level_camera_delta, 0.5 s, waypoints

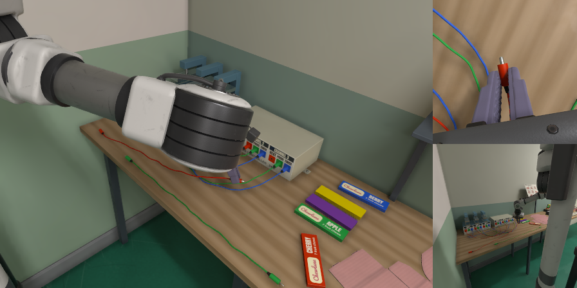R 86 545 623, 35 93 -6, -18 0 -98, 10. Base. Camera 631, 4 58 82, 100 -6 0

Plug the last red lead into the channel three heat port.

R557500565500434500490
